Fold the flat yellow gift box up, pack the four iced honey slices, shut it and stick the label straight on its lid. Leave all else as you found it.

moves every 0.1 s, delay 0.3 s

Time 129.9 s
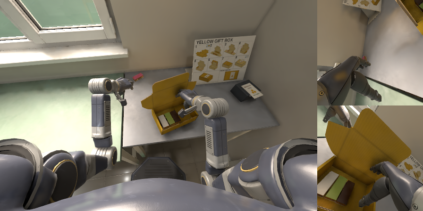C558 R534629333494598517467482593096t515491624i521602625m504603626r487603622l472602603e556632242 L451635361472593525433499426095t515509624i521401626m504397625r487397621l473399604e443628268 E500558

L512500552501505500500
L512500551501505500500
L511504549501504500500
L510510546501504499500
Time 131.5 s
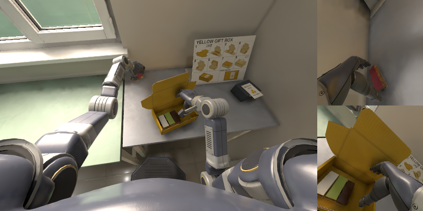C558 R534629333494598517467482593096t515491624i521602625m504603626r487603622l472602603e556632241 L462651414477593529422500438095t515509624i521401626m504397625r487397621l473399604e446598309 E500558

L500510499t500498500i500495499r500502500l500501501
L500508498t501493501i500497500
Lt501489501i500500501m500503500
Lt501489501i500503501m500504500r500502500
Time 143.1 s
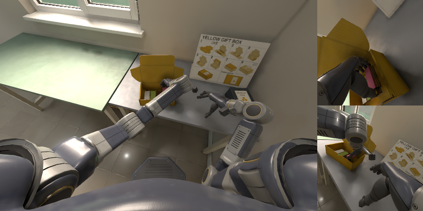C558 R563626327465593512484481597096t515491624i521602625m504603626r487603622l472602603e559632243 L515648368462593500499500400073t515495624i521406625m504409625r487414621l472411609e472610293 E500558

R509498501
R502499499500501501500 L499500499
Lt501497500r500499500
hold
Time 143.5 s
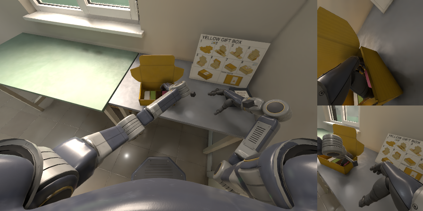C558 R575623330449585511495484599096t515491624i521602625m504603626r487603622l472602603e570630247 L514656368462593500499500400073t515495624i521406625m504409625r487414621l472411609e471611292 E500558

hold
Lt500498500
R498499500
Lt499498500
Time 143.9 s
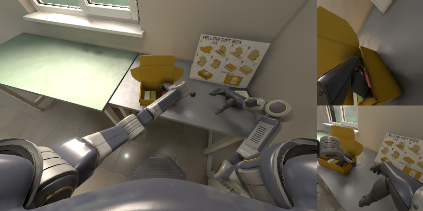C558 R576623330448584512496484599096t515491624i521602625m504603626r487603622l472602603e570630247 L515656368462593501499500400073t516495624i521406625m504409625r487413621l472411609e472611292 E500558

R498499499
Lt499499500
hold
hold
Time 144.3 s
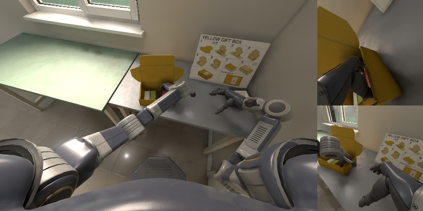C558 R576623330448585512496484599096t515491624i521602625m504603626r487603622l472602603e570630247 L515656368462593501499500400073t516495624i521406625m504409625r487413621l472411609e472611292 E500558

Lt500499500m500501500
Lt500499500m500499500
Lt500501500i500498500m500498500r500498500l500498500
Lt500503500i500497500m500497500r500497500l500497500
Lt500504500i500496500m500497500r500495500l500497499
Lt500510500i500493500m500493500r500488500l500491496
Lt500511500i500494500m500491500r500485500l500489495
Lm500494500r500490500
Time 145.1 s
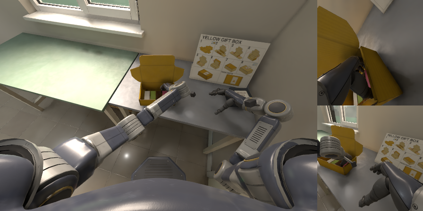C558 R576623330448585512496484599096t515491624i521602625m504603626r487603622l472602603e570630247 L515656368462593500499500400077t515497624i521404625m504406625r487412621l472409609e472612292 E500558

hold
Lr501500500l499498499
L499498499
hold
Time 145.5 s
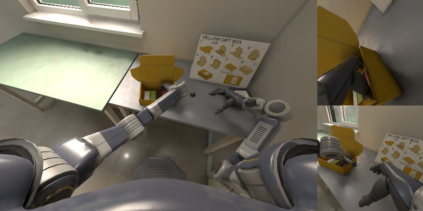C558 R576623330448585512496484599096t515491624i521602625m504603626r487603622l472602603e570630247 L515656368462593500499500400096t515509624i521397625m504397625r487397621l473400605e472611292 E500558

L499491499
L499479498
L499467498
L499457497
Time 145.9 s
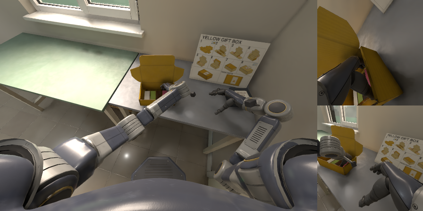C558 R576623330448585512496484599096t515491624i521602625m504603626r487603622l472602603e570630247 L515656368462593500499500400096t515509624i521398625m504397625r488397621l472398604e472611292 E500558

L493454496500499498500
L481458494500499494500
L467469491500499491500e475512497
L456481489501498488500
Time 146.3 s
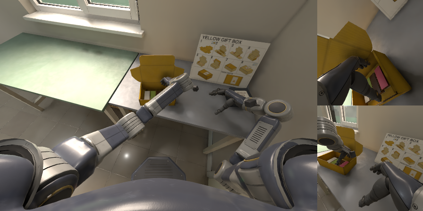C558 R576623330448585512496484599096t515491624i521602625m504603626r487603622l472602603e570630247 L514640367463593501499500400096t515509624i521398625m504397625r488397621l472398604e472610293 E500558

L450488489501498485500
L449490489501498484500
L450490489502498485500
L450491489502498486500
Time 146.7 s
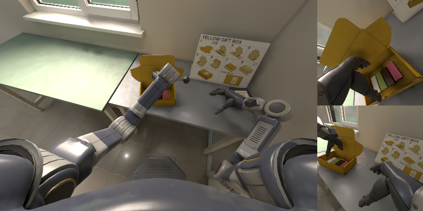C558 R575623330448585512496484599096t515491624i521602625m504603626r487603622l472602603e570630247 L500628363478598501502501400096t515509624i521398625m504397625r488397621l472398604e462615291 E500558

L450491489501498485500
L450490489501498485500
L449490489501498485500
L449491489501498485500
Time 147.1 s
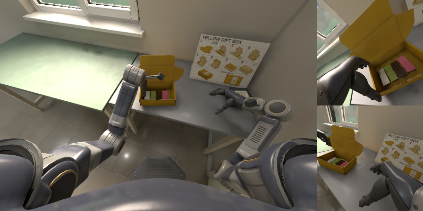C558 R576623330448585512496484599096t515491624i521602625m504603626r487603622l472602603e570630248 L478624359502600503505503400096t515509624i521398625m504397625r488397621l472398604e451624280 E500558

L456492490502498487500
L468494493501499490500
L481496496500499494500
L492498498
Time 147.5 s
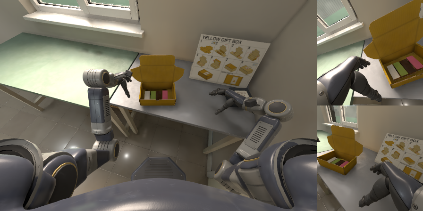C558 R576623330448585512496484599096t515491624i521602625m504603626r487603622l472602603e571630248 L457620355525597506509504400096t515509624i521398625m504397625r488397621l472398604e445627273 E500558

hold
hold
R495498510499501503500t500510500i500493500m500493499r500492500l501494503e508498501 L498499504501500496500t500491500i500506500m500508500r500509500l500507503
R490496522498503507500t500513500i500490500m500489499r500488500l501491504 L496499509501499491500t500487500i500510500m500512500r500513500l501510504
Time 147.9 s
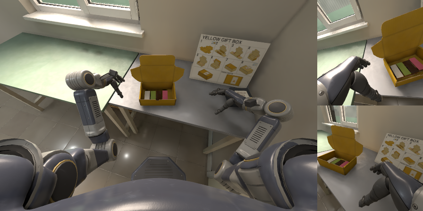C558 R576623330448585512496484599096t515491624i521602625m504603626r487603622l472602603e571630248 L451619354532594507510503401096t515509624i521398625m504397625r488397621l472398604e443627272 E500558

R487495532498505511500t500512500i500490500m500489500r500488500l500491504 L494499514501498487500t500488500i500510500m500512500r500512500l501511504
R484494538498505513500t500512500i500490500m500487501r500488500l500491503 L493498516502498484500t500489500i500510500m500512500r500512500l500513502
R483493540497506514500t500514500i500489500m500488500r500488500l500488502 L492498517503498483500t500486500i500511500m500512500r500512500l499510500
R483493541497506514500t500513500i500490500m500488500r500488500l500485501 L492498517503498483500t500487500i500510500m500512500r500512500l499507499
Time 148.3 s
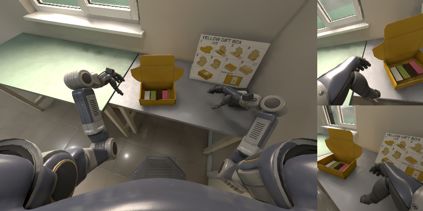C558 R573622337442581512500486599077t515502624i521593626m504594625r487593622l473595607e574629249 L450618357540591508511503401077t515499624i521407626m504407625r488407621l473409608e443627273 E500558

R483493541497506514500t500511500i500490500m500488500r500488500l500488500 L492497516502497483500t500489500i500510500m500512500r500512500l499507499
R483494541497506514500t500508500i500488500m500490500r500495500l500496500 L493498517502497483500t500492500i500511500m500505500r500505500l500504500
R482494540498506513500t500505499i500496499m500498499r500496500l500497500 L494498519502498483500t500498500i500506500m500505500r500505500l500504500
R482494540498506512500t500500499i500496500m500497500r500497500l500497500e506490523 L495499521502498483500t500497500i500505500m500504500l500502500
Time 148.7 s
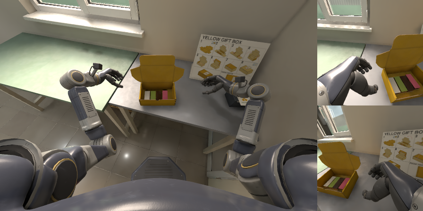C558 R565619356428568513510492599048t515517624i521581626m504579625r487578622l472579609e580626257 L448617365562577512515503401048t515484624i521419626m504422625r488422621l473422609e442626275 E500558

R481495541498505509500t500504499i500495499 L501499529502498484500t500498499i500503499m500502499
R481497539499503506500t501514497i500489498m500494499 L507499535502498487500t500491498i500507498m500503499
R484498531500502503500t500501501i500498500m500499500 L509499531501498493500t500498500i500502500m500501500
R489499520t500496501i500503501 L509499521501499498500t500496500i500503500m500502500
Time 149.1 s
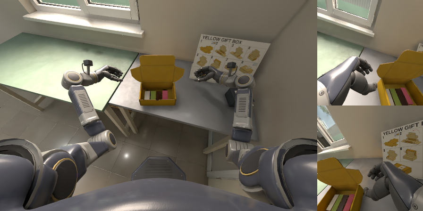C558 R557616374417554517519499598035t515523624i521572626m504572625r487572622l472574609e583622268 L446616375580558515519501402035t515478625i521428626m504429625r488428621l473427609e441624279 E500558

R495499509 L506498510t500503501i500497501m500499501
hold
hold
hold
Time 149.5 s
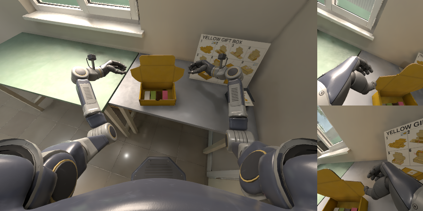C558 R551615386415550518520500598029t515525624i521569625m504570625r487571622l473573609e584617277 L450616387585550517520500402027t515473624i521433625m504431625r488429621l473427609e441620285 E500558

L500500499
Lt500501500
hold
R501499499
hold
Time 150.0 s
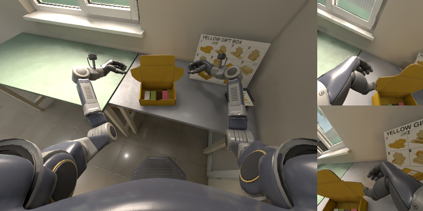C558 R551615387416550518521500598032t515524624i521570626m504570625r487571622l473573609e583617278 L451615387585551517520500402031t515476624i521430626m504429626r488429621l473427609e441620286 E500558

R500499499
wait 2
R487499499t500504501i500495500m500495500r500495500l500495500 L511499499500500499500t500495500i500506500m500506500r500505500l500505500
R474499499 L523499499
R470499499500500501500t500504500i500494500m500495500r500495500l500495500 L528499499i500506500m500506500r500505500l500505500
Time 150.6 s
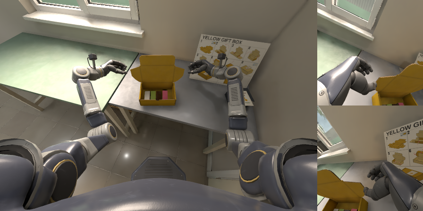C558 R551615387416550518521500598032t515524624i521570626m504570625r487571622l473573609e583617278 L451615387584551517520500402032t515477624i521430626m504429626r488429621l473427609e441620286 E500558

R473499500t500506500i500494500m500495500r500495500l500495500 L525499500500499499500t500496500i500506500m500506500r500505500l500505500
R483499500i500494500m500495500r500495500l500495500 L515500499t500496500i500506500m500506500r500505500l500505500
R494499499t500505500i500494500m500495500r500495500l500494500 L505500499t500496500i500506500m500506500r500505500l500505500
Rt500505500i500494500m500495500r500495500l500494500 Lt500496500i500507499m500506499r500505500l500505500
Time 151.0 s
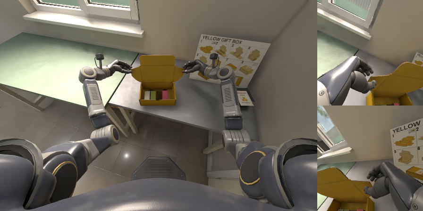C558 R541615387415550518521500598022t515528625i521564626m504565625r487566622l472568609e581618278 L460615387585550517520500402021t515472624i521436626m504436626r488434622l473432609e444621285 E500558

R500500499t500505500i500494500m500495500r500495500l500494500 Lt500496500i500507499m500506499r500505500l500505500
Rt500505500i500494500m500494500r500495500l500494500 L500500499t499496500i500506500m500505500r500505500l500505500
R500500499t500506500i500495500m500494500r500495500l500494500 Lt499496500i500504500m500505500r500505500l500505500
Rt500502499i500498499m500499499r500493500l500494500 Lt500495500r500505500l500505500
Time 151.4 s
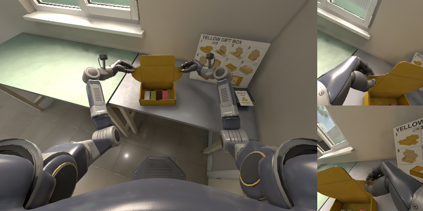C558 R538615387415550518521500598008t515534625i521556626m504558626r487559622l472560609e579618279 L462615387585549518521500402007t516467624i521445625m504444625r488441622l472439609e445622284 E500558

Rt501513495i499493497m500498498r500497499l500495500 Lt500499500m500501500r500507500l500507500
Rt502525489i499487494m500495497r501496498 Lt501487495i499507497m500503498r500507500l500506500
R500500499t504534483i499486492m501493496r501495498 L500500499t503475489i499513494m500506496r500504498
Rr501496499 Lt504468484i499516493m501508496r501506497
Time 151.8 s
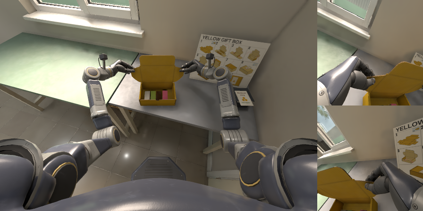C558 R538615387415550518521500598001t515536625i521551626m504554625r487553622l472553610e579618279 L462615387585549518521500402001t515464625i521449626m504448626r488447622l472446609e445622284 E500558

Rt504533484i499483492m501493497l500498500 Li499516493m501507496
Rt504531485i502481492r501496498 Li499517492m501508496r501505498
Ri501480491 Li500518492
R501500498500502500500 L499500498500498500500
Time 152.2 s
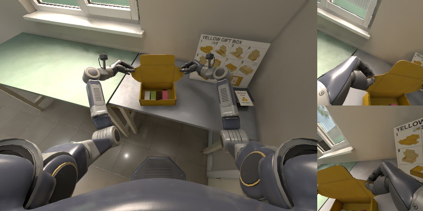C558 R538615387415550518521500598000t515540624i517552625m505552624r488553622l472550610e579618279 L463615387585549518521500402000t515462624i519449625m504449625r487449622l472451609e445622284 E500558

R500500497500505500500 L499501497500495500500
R500501494499511500500 L500501495499489500500
R499501492499516500500 L501501492499484500500
R498501490500518500500e488513481 L502501490499482500500
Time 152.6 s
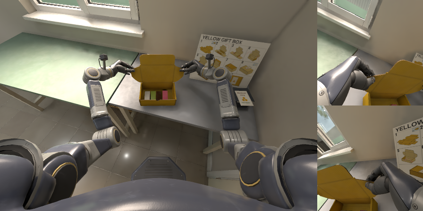C558 R538616387416550520523500597000t516540624i521551626m505552624r488553622l472549610e579619278 L462616387585549520523500403000t516462624i522450626m505449625r487449622l472451609e446622283 E500558

R497501490500518500500i498482492m500492496 L503502490499482500500
R496502490499518500500 L504502489499482500500t502470485i497516492m500507496r501507497
R495501489499519500500 L506502489499481500500
R493501488500519500500 L507502488499481500500
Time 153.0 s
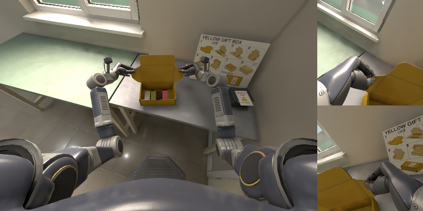C558 R538616385423550539545500589000t516539624i521551626m505552625r488554622l472549610e575624272 L463616385578549539545499411000t516462624i523451625m505449625r487448623l472451609e449626275 E500558

R490501487500518501500 L509503487499482500500
R487502485499518501500 L512503486499482500500
R484502484499518500500 L516504485499482500500r502508496
R480503484500517500500 L520504485499482499500
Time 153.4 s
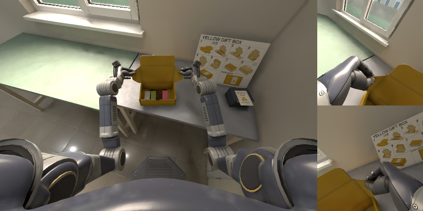C558 R537616381437550559568499574000t516539624i523551626m505553625r488554622l472549610e566628265 L464615381564550559568500426000t515462624i519451625m504449625r487448623l472451609e452630264 E500558

R477504485500516501500 L522505486500484499500
R475504488500513501500 L524505489500486500500
R474505489500510500500t501531485m500492496r500499500 L524506491499489500500i500519491m500506497r500502499
R478508487502504498500 L519509488501496501500i500519492
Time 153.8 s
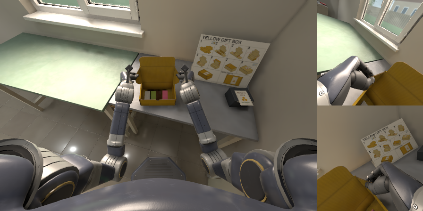C558 R532616376455550574585500552000t517540624i524552626m505552624r488551621l472549610e560630261 L469616375546550574585500448000t515462624i519449625m504449624r488451621l472451609e454631258 E500558

R482513483503497496500 L514514484503503503500
R486517480504493495500t499530485i495478490r500499499 L511517482505506505500t498471486i498520491m501505498
R488521480506491495500t500531484m500493496 L509520482506507505500
R490524482506491495500 L508523483506508505500
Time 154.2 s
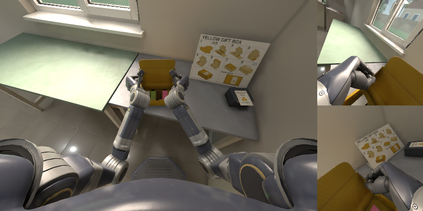C558 R527618371468548582592497538000t519540624i524555627m505552625r488549621l472549610e557630262 L474618370533548581592503460000t519461624i522446627m503450624r488454620l472451609e455631255 E500558

R492525483506492495500 L507524485506507505500
R493526486506494495500 L506526487506505506500t498473487i499523490
R494527488505496494500 L505526490505503506500
R494525491504498494500 L504525493504502505500
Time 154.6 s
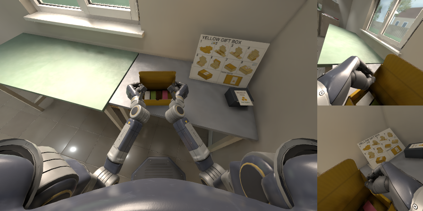C558 R527625363466542584589485543000t519542624i522558628m504552625r488548620l472549610e556632246 L474625363534542584589515456000t518461624i520445627m504450625r488454620l472451609e447632245 E500558

R494522495503499495500 L504521495503502505500
R494514497 L505514497502502503500
L505506499500502501500t498473487i500524489
Rt500528486i497473489 Li500525489m501504498
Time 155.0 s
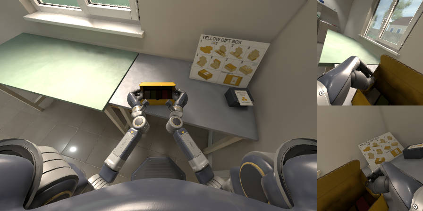C558 R527634359469537588587473542000t519542624i522558628m504552624r488548620l472549610e555631235 L474634359531537587587526458000t516460623i519444627m504450625r488454620l472451609e442631237 E500558

hold
Rt500522490i498480493m500495498
R494505500t499507497i499493498m500498499
Rt499499500i499500500m500501500r500501500l500501500
Rt499498500i499502500m500503500r500502500l500503500
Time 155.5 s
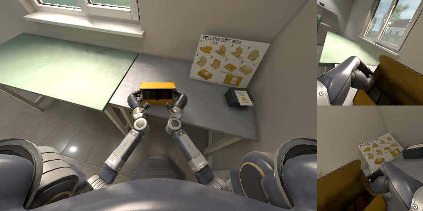C558 R527635358470536588587471541000t519542624i523558628m504551624r488548620l472549610e555631234 L474635358530536588586528459000t516461624i520444627m504450625r488454620l472451609e441631236 E500558

Rt499497500i499503500m500504500r500503500l500504500
Rt499496500i499503499m500505500r500504500l499505500
Rt497492500i499505499m500507501r500509501l500512500
Rt497493500i499501496r499511502 Lt497474487i499525489
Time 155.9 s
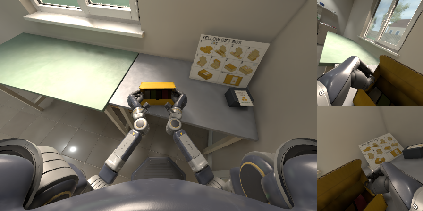C558 R527636358470537588586471542002t520540624i522561628m504552624r488550620l472550609e555631234 L474635358531536588587528459000t516460624i520444627m504450625r488454620l472451609e441631237 E500558

Rt497496500i500503495r499511503l501506500
Rm500502500r499507502l500503500
R500499498i500500498m500501500r500501501 Li498527487
R502495487i500497499r500498500
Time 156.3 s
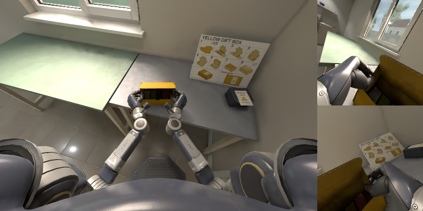C558 R526636358469538587586471543015t517533624i521566627m504560625r488558620l472561610e555631234 L474635358531536588587528458000t516460624i520444627m505450625r488454620l472451609e441631236 E500558

R506491477t499500500i500495499 Lt496474487i498525488
R521487476i500493499 Li497523489m500503498
R535484482500499499500i500493499 L503505499
R533483490496496495500i500498502 Li497525488m500502499r500501499
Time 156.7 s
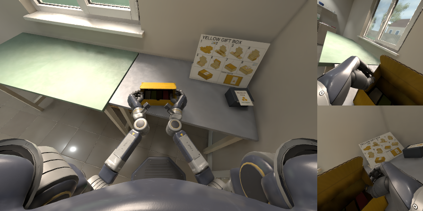C558 R526636356469538587586472543018t516532624i521568624m504561625r488563622l472564610e554631231 L474635358531536588586528458000t516461624i522445627m505450625r488454620l472451609e441631236 E500558

R522482498493493490500
R510482503492491488500
R501484505491491487500
R496487505490491487500
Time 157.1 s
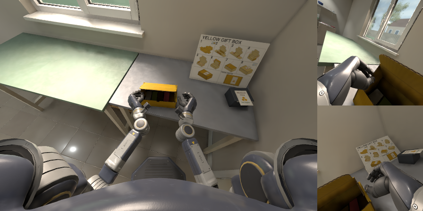C558 R538630348467541585583470547015t515532624i521561624m504561625r488562622l472564610e551626217 L475635358531536588586528457000t516461624i522445627m504450625r488453620l472451609e441631237 E500558

R495487505490490488500
R495487505491490488500
R495487505491490487500 Lt496474488i497526487
R495487505490490487500
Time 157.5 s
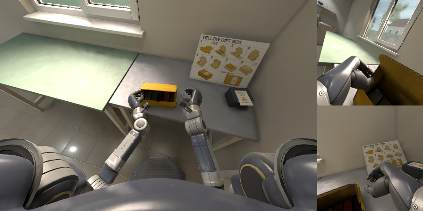C558 R539623349466558574570464561015t515532624i521561625m504561625r488562622l472564610e554628222 L475635358532536588586528457000t516461624i521445627m504450625r488452620l472451609e441631236 E500558

R495486505490490487500
R495486505491490487500
R495487505491490488500 Lt495474487i496525488
R496487506490490488500
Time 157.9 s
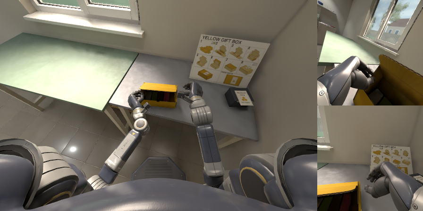C558 R537618351468574559553463576015t515532624i521561625m504561625r488562622l472564610e554631235 L475636358532537588586528457000t516461624i522446627m504450625r488452620l472451609e441631236 E500558

R496487506490491488500
R495487505491491488500
R494487504491490488500e494489542
R493487505491490488500
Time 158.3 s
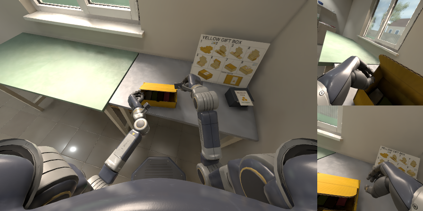C558 R535613353475587542533467588015t515532624i521561625m504561625r488562622l472564610e554632253 L475636358532536588586528457000t516461624i522446627m504450625r488452620l472451609e441631236 E500558

R489487505491491488500
R480487506491491488500
R468488506492492489500 Lm500501500r501503499
R458492505495495493500
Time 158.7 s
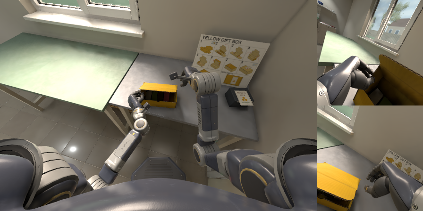C558 R533608355487596526514476596015t515532624i521561625m504561625r488562622l472564610e552627272 L475636358532537588586528457000t516461624i522446627m504450625r488452620l472451609e441631236 E500558

R451497503 Li496527487
R449499502
R452500502
R465506502
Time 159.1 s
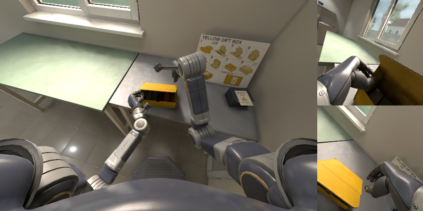C558 R520603357500599514500486599015t515532624i521561625m504561625r488562622l472564610e547619287 L475636358531537588586528457000t516461624i522446627m504450625r489452620l472451609e441631236 E500558

R481511501
R493508499
hold
hold
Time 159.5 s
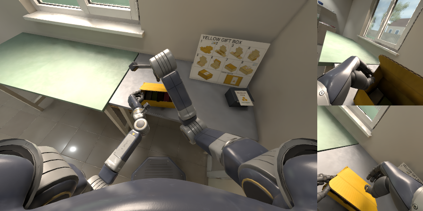C558 R500604358500599514500486599015t515532624i521561625m504561625r488562622l472564610e539615290 L475636358532537588586528457000t516461624i522446627m504450625r489453620l472451609e441631236 E500558

hold
R501500500
hold
R502508491500503500500 Lt494474488
R503523474500509500500
R503528470500509500500
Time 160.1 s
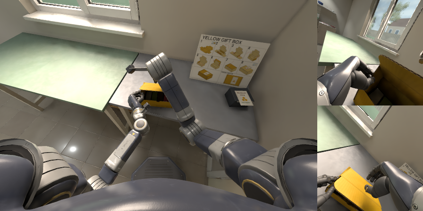C558 R498606359500599514500486599015t515532624i521561625m504561625r488562622l472564610e538616289 L475636358532537588586528457000t516461624i522446627m504450625r489453620l472451609e441631236 E500558

R502520480500505500500
R501515489
R500515493t499495502
R500516495t498492503 Lt496472486i497524487m500499500
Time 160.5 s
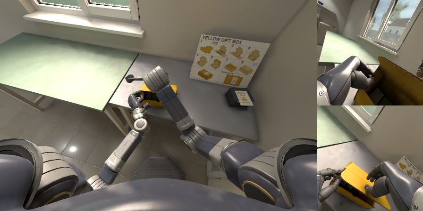C558 R499614351501599514509486599012t515534623i521561625m504561625r488562622l472564610e540621282 L475636358532537587586528457000t515462624i522447626m504450625r489453620l472451609e441631236 E500558

R500517496t498490503
R501514497t498488503 Lt497472487i497524488m500506496r500501499
Rt498488503
R501507499t499492501
